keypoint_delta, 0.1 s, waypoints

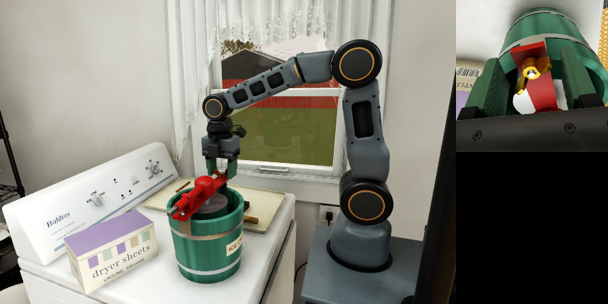R -29 299 746, 0 100 0, 89 0 -45, 54. Base. Camera 525, -1 31 95, 100 4 0

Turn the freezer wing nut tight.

R499500499493501465509501536
